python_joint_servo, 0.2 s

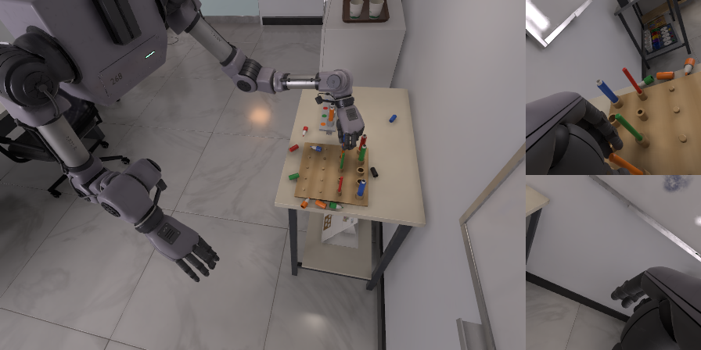R joints -11 4 136 2 -88 3, 380 -280 208, 0 0 -100, 100 0 0, 96, tips 15 -12 123, 26 105 124, 5 106 125, -16 106 122, -40 102 103. L joints 25 17 73 44 -76 -52, 577 327 102, 0 0 -100, -70 72 0, 20, tips 15 -30 124, 22 -65 125, 5 -64 125, -11 -40 65, -27 -38 59. Torso joints 519. Base. Camera 726 -431 849, -36 52 -77, 88 46 -10
right.servo_j([-0.194, 0.063, 2.380, 0.038, -1.540, 0.044])
right.gripper.move(0.096)
right.move_thumb(0.015, -0.012, 0.123)
right.move_index(0.026, 0.105, 0.124)
right.move_middle(0.005, 0.106, 0.125)
right.move_ring(-0.016, 0.106, 0.122)
right.move_little(-0.040, 0.102, 0.103)
left.servo_j([0.440, 0.296, 1.282, 0.773, -1.322, -0.903])
left.gripper.move(0.020)
left.move_thumb(0.015, -0.030, 0.124)
left.move_index(0.022, -0.065, 0.125)
left.move_middle(0.005, -0.064, 0.125)
left.move_ring(-0.011, -0.040, 0.065)
left.move_little(-0.027, -0.038, 0.059)
torso.move(0.519)
base.move(0.000, 0.000, 0.000)

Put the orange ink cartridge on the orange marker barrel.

left.servo_j([0.438, 0.296, 1.283, 0.772, -1.320, -0.903])
left.gripper.move(0.019)
left.move_middle(0.005, -0.062, 0.125)
left.move_ring(-0.011, -0.040, 0.066)
left.move_little(-0.027, -0.038, 0.060)
